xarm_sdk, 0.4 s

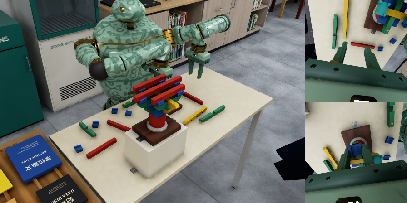R 448 34 949, 0 -1 -100, -95 -31 0, 28. L 491 199 1016, 1 0 -100, -95 -31 0, 45. Base. Camera 1439 -468 1642, -74 35 -57, 41 91 3
right.set_servo_cartesian([447.8, 34.5, 949.4, 179.9, -0.7, -71.7])
right.set_gripper_position(219)
left.set_servo_cartesian([491.1, 199.3, 1016.2, -179.7, -0.1, -71.7])
left.set_gripper_position(344)
base.move(0.0, 0.0, 0.0)

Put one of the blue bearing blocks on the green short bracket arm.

right.set_servo_cartesian([448.0, 34.0, 946.1, 179.9, -0.7, -71.7])
right.set_gripper_position(2)
base.move(0.2, 0.1, 0.0)
